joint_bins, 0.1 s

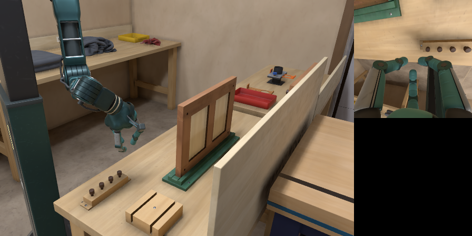R joints 101 12 95 52 -107 116, 123 -336 930, 20 18 -96, -95 29 -15, 28, tips 0 -22 152, 19 11 152, -19 11 152. Torso joints 792. Base. Camera -242 -1106 1422, 54 73 -43, 81 -58 3

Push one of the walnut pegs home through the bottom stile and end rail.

131 128 116 123 131 109 48 128 128 128 128 128 128 128 128 128 128 128 128 128
